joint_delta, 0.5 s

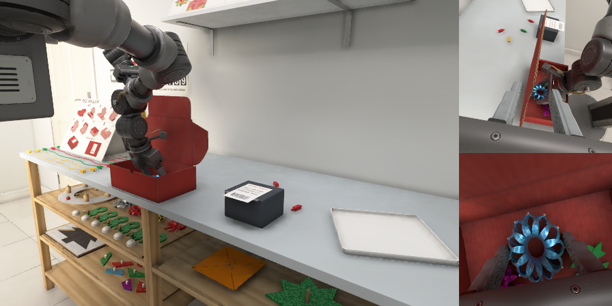R joints 82 -11 -120 73 -62 -24 3, 560 26 825, 40 -5 -91, -11 -99 0, 76. L joints 99 32 -100 70 -52 49 -130, 631 144 1119, -9 -76 -64, -99 11 1, 40. Torso joints 787. Base. Camera -158 -708 1149, 83 51 -22, 52 -85 1

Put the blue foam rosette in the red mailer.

R500501500503500498501530
